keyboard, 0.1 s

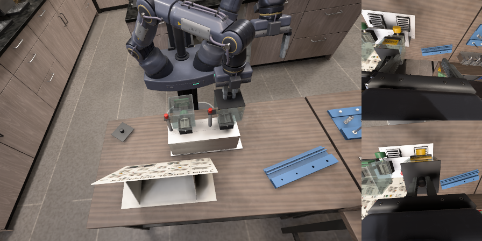R 114 504 435, 0 100 0, 100 0 8, 20. L 244 430 533, 3 94 -34, 100 0 6, 108. Base. Camera 832, -11 83 55, 99 13 0

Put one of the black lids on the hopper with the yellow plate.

R> f1 x20
